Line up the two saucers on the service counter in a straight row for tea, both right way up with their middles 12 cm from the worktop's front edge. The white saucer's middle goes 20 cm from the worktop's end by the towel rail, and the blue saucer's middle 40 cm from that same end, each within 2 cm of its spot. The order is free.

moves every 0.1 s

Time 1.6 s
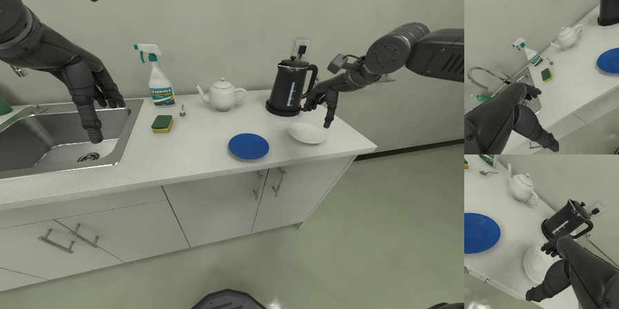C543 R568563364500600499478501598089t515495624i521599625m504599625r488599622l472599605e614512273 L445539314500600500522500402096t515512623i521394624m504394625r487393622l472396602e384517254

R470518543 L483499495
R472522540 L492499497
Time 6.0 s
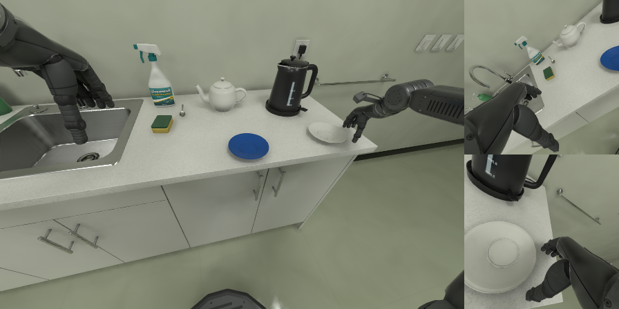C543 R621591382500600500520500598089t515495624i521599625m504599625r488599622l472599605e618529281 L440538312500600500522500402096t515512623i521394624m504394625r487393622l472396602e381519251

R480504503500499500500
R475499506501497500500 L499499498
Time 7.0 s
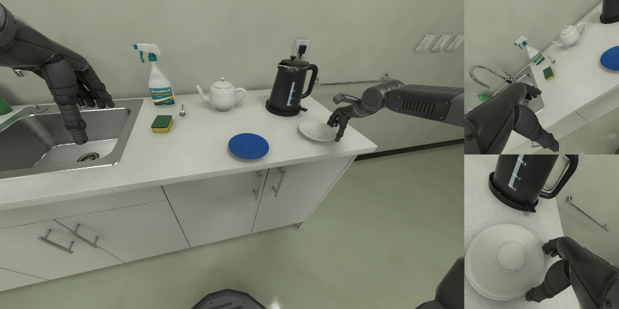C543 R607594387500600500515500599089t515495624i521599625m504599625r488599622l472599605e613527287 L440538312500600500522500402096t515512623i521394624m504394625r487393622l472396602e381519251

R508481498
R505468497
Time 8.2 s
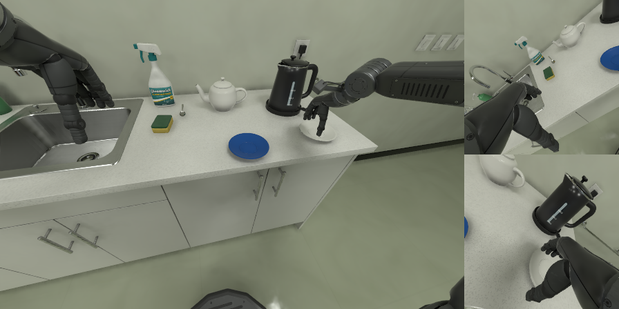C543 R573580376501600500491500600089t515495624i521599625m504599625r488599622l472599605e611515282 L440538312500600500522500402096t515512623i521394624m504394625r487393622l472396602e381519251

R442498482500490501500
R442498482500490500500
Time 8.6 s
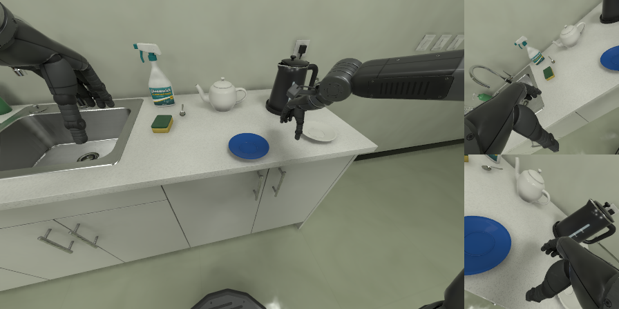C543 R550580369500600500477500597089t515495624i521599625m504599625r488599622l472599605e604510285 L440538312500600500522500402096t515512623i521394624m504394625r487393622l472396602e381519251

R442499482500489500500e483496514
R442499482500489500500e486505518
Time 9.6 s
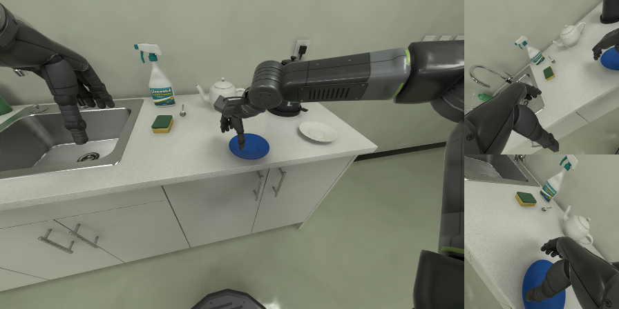C543 R501580354500600500447500585089t515495624i521599625m504599625r488599622l472599605e586515303 L440538312500600500522500402096t515512623i521394624m504394625r487393622l472396602e382519251

R482505494500496500500
R487510496
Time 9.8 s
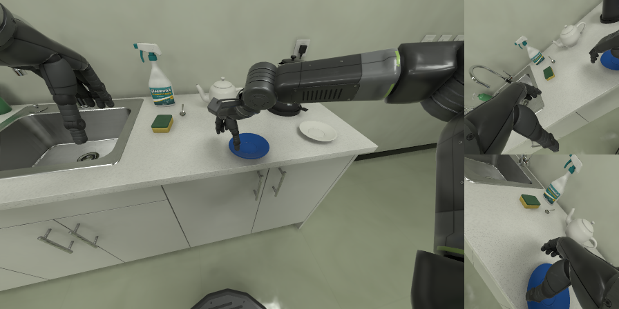C543 R497581353500600500445500583089t515495624i521599625m504599625r488599622l472599605e583516304 L440538312500600500522500402096t515512623i521394624m504394625r487393622l472396602e382519251

R491514497
R497511498
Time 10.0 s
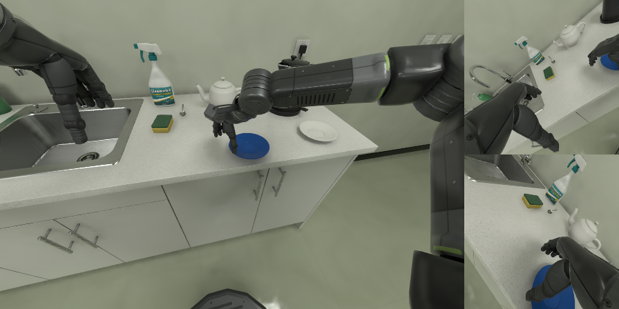C543 R496583353500600500445500583089t515495624i521599625m504599625r488599622l472599605e582516305 L440538312500600500522500402096t515512623i521394624m504394625r487393622l472396602e382519251

hold
hold
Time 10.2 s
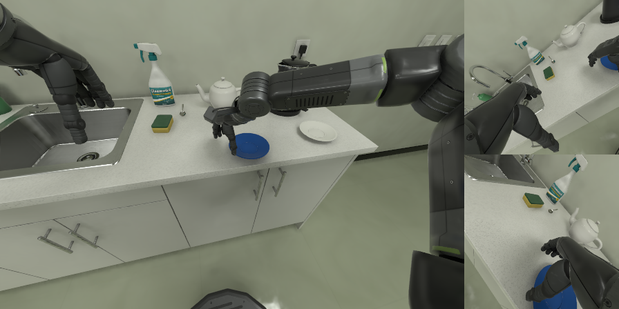C543 R496585353500600500445500583089t515495624i521599625m504599625r488599622l472599605e581516305 L440538312500600500522500402096t515512623i521394624m504394625r487393622l472396602e382519251

R501499499
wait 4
R501500499
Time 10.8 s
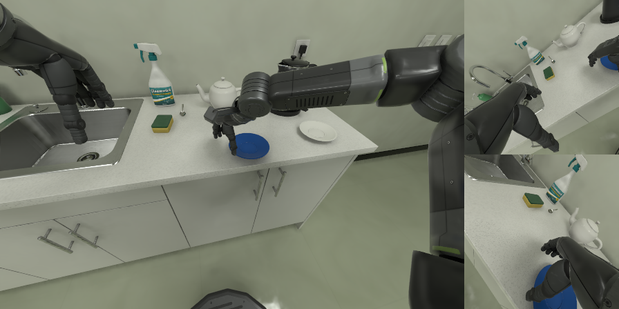C543 R496585353500600500445500583089t515495624i521599625m504599625r488599622l472599605e581516305 L440538312500600500522500402096t515512623i521394624m504394625r487393622l472396602e382519251

hold
hold
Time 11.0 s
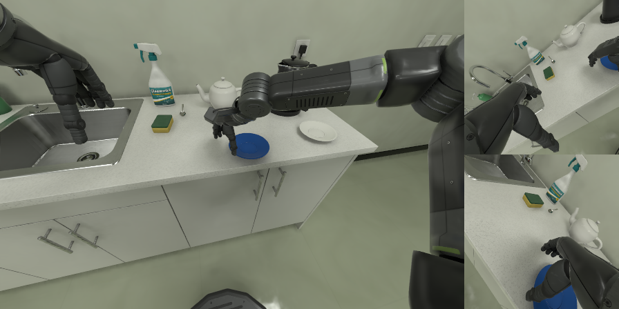C543 R496585353500600500445500583089t515495624i521599625m504599625r488599622l472599605e581517305 L440538312500600500522500402096t515512623i521394624m504394625r487393622l472396602e382519251

hold
R501506500
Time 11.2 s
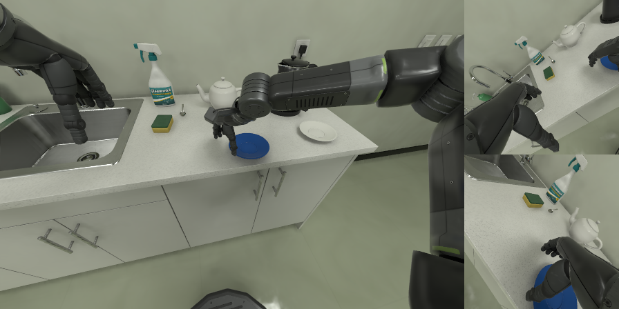C543 R496585353500600500445500583089t515495624i521599625m504599625r488599622l472599605e581517305 L440538312500600500522500402096t515512623i521394624m504394625r487393622l472396602e382519251

R502514500
R505521501
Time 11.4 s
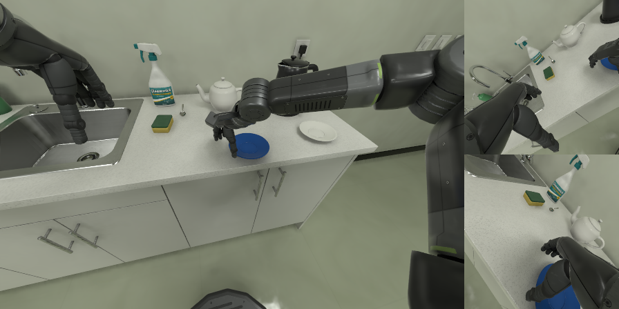C543 R496589353500600500445500583089t515495624i521599625m504599625r488599622l472599605e581518306 L440538312500600500522500402096t515512623i521394624m504394625r487393622l472396602e382519251

R509521503
R515514505500501500500e510512502
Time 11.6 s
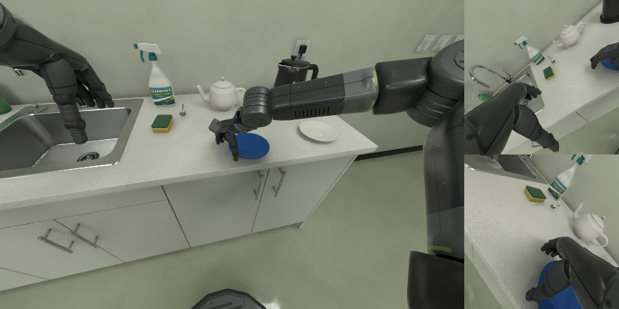C543 R497592354500600500445500583089t515495624i521599625m504599625r488599622l472599605e582519307 L440538312500600500522500402096t515512623i521394624m504394625r487393622l472396602e382519251

R520505509
R527499515500503500500
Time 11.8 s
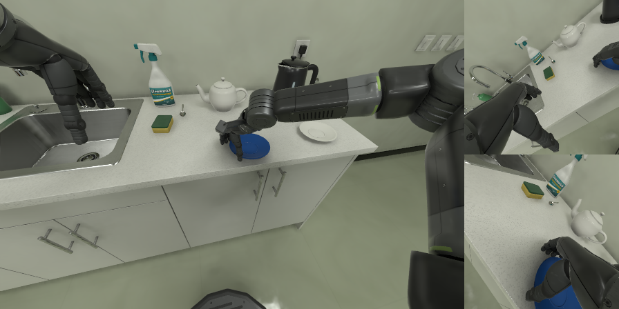C543 R502594356500600500445500584089t515495624i521599625m504599625r488599622l472599605e585522307 L440538312500600500522500402096t515512623i521394624m504394625r487393622l472396602e382519251

R531499521500504500500
R535499525500505500500
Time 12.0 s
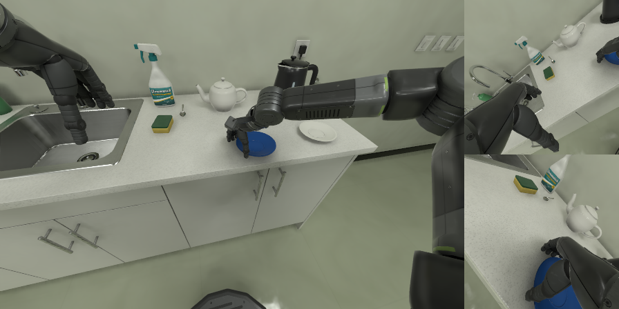C543 R509594361500600500448500586089t516495624i521599625m504599625r488599622l472599605e588523306 L440538312500600500522500402096t515512623i521394624m504394625r487393622l472396602e382519251

R536499526500505500500
R534499524501505500500
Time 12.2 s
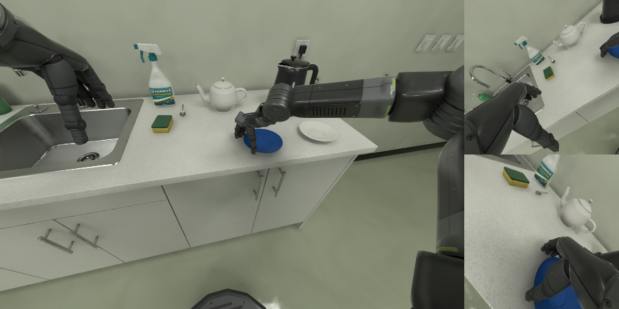C543 R516594366500600500451500587089t516495624i521599625m504599625r488599622l472599605e591524304 L440538312500600500522500402096t515512623i521394624m504394625r487393622l472396602e382519251

R530499521501504500500t499501500
R524499516500503500500
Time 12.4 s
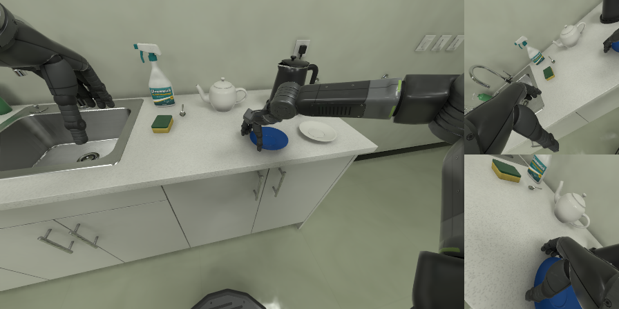C543 R521594370500600500454500589089t516495624i521599625m504599625r488599622l472599605e594525303 L440538312500600500522500402096t515512623i521394624m504394625r487393622l472396602e381519251

R516498511500502500500
R508498506
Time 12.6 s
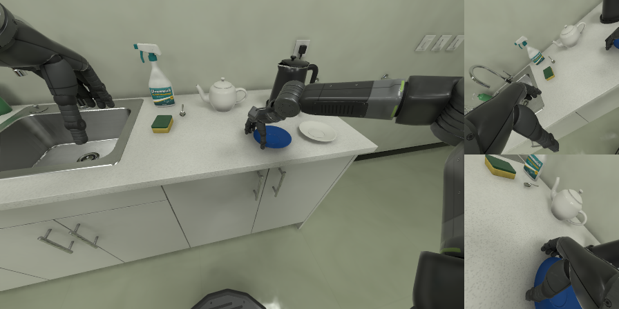C543 R524594372500600500455500589089t516495624i521599625m504599625r488599622l472599605e595526303 L440538312500600500522500402096t515512623i521394624m504394625r487393622l472396602e381519251

Rt498501501
hold
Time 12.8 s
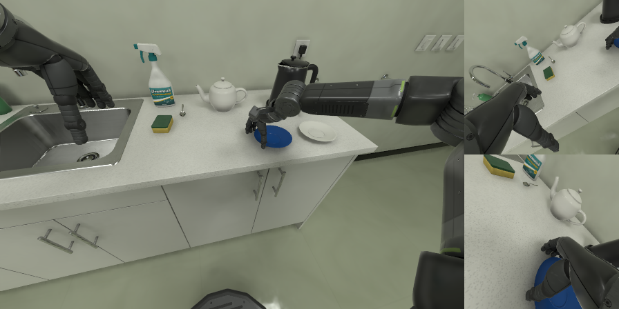C543 R525594373500600500455500589089t515495624i521599625m504599625r488599622l472599605e595526303 L440538312500600500522500402096t515512623i521394624m504394625r487393622l472396602e381519251

hold
hold
R500499499
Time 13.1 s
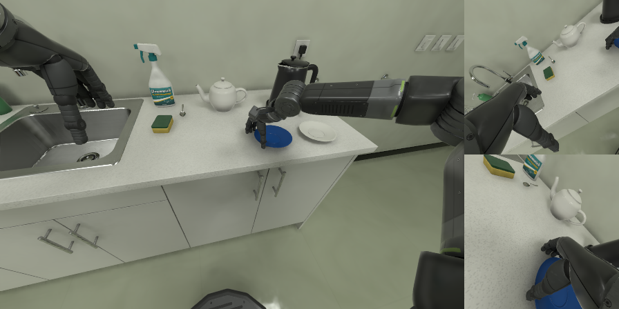C543 R524594373500600500455500589088t514495625i521599625m504599625r488599622l472599605e595526303 L440538312500600500522500402096t515512623i521394624m504394625r487393622l472396602e382519251

R500498499t501500499
R496492498
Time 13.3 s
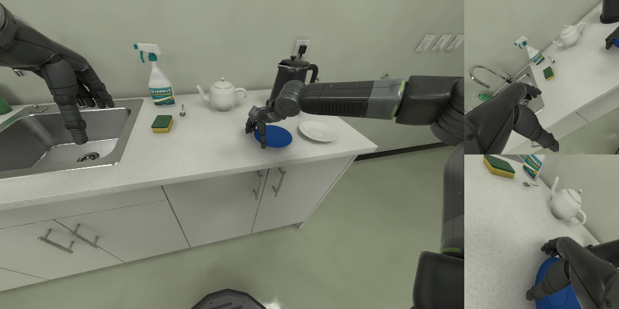C543 R524594373500600500455500589088t514496625i521599625m504599625r488599622l472599605e595526303 L440538312500600500522500402096t515512623i521394624m504394625r487393622l472396602e381519251

R492483497
R493469495e499492497
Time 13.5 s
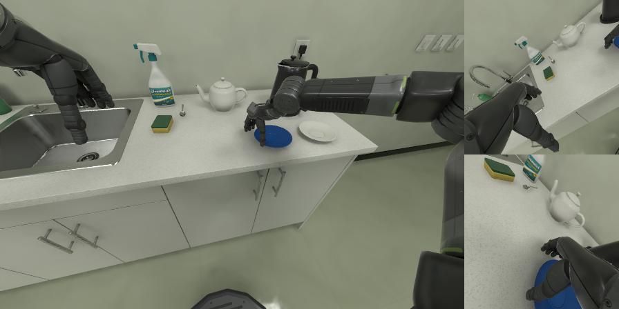C543 R523590372500600500455500589088t515496624i521599625m504599625r488599622l472599605e594525303 L440538312500600500522500402096t515512623i521394624m504394625r487393622l472396602e381519251

R499459492t500499500
R513456483
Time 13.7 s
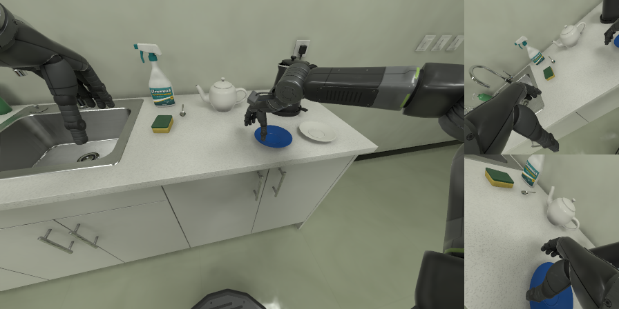C543 R523582371500600500455500589089t515495624i521599625m504599625r488599622l472599605e595523301 L440538312500600500522500402096t515512623i521394624m504394625r487393622l472396602e382519251

R525461474
R534467468
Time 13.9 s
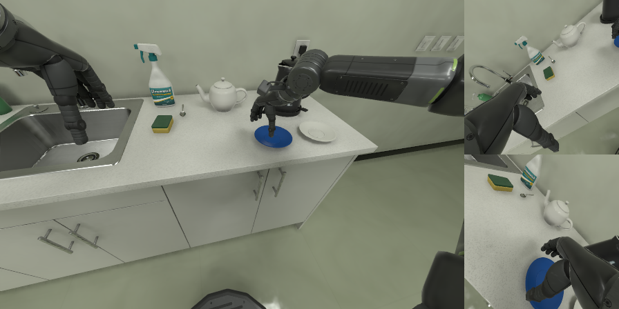C543 R529574365500600501455500589089t515495624i521599625m504599625r488599622l472599605e601521296 L440538312500600500522500402096t515512623i521394624m504394625r487393622l472396602e382519251

R536470466
R535473467
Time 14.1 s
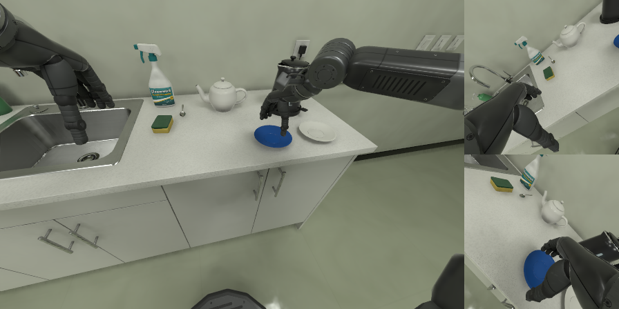C543 R536569359500600501455499589089t515495624i521599625m504599625r488599622l472599605e608521290 L440538312500600500522500402096t515512623i521394624m504394625r487393622l472396602e381519251

R531475471
R524481477
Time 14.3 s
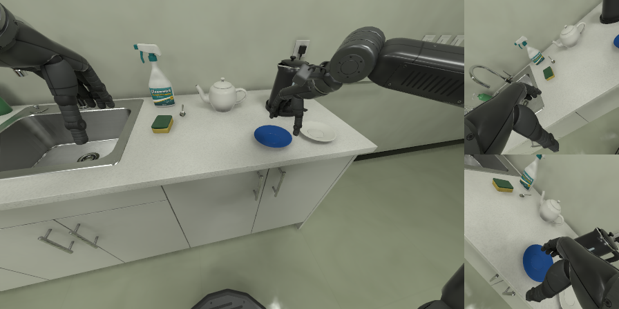C543 R542564353500600501455499589089t515495624i521599625m504599625r488599622l472599605e614522284 L440538312500600500522500402096t515512623i521394624m504394625r487393622l472396602e381519251

R515487484
R508493491
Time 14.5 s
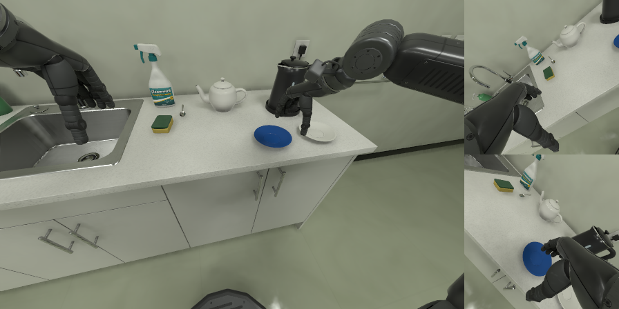C543 R544562351500600500455500589089t515495624i521599625m504599625r488599622l472599605e616523281 L440538312500600500522500402096t515512623i521394624m504394625r487393622l472396602e381519251

hold
hold
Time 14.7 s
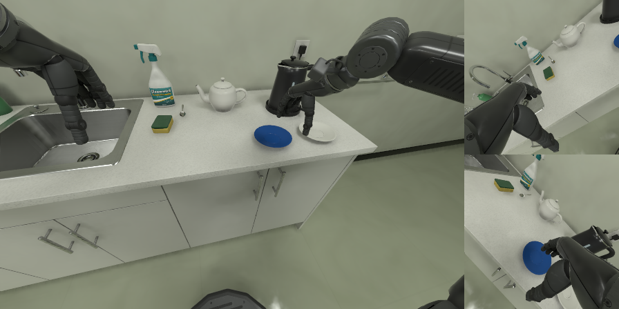C543 R545562350500600500455500589089t515495624i521599625m504599625r488599622l472599605e617524280 L440538312500600500522500402096t515512623i521394624m504394625r487393622l472396602e381519251

R499499500
hold
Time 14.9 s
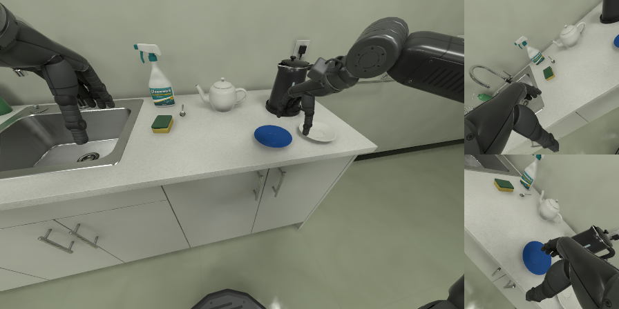C543 R545562351500600500455500589089t515495624i521599625m504599625r488599622l472599605e617523280 L440538312500600500522500402096t515512623i521394624m504394625r487393622l472396602e381519251

hold
hold
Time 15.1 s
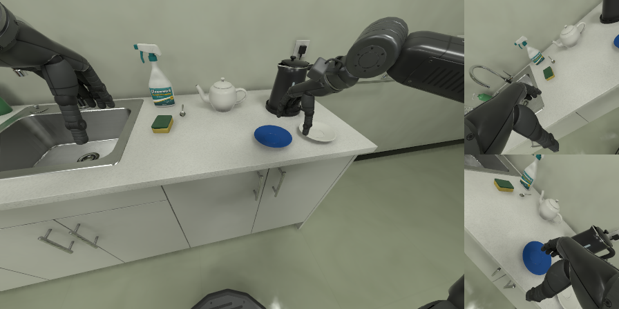C543 R545562351500600500455500589089t515495624i521599625m504599625r488599622l472599605e617523280 L440538312500600500522500402096t515512623i521394624m504394625r487393622l472396602e381519251

hold
hold
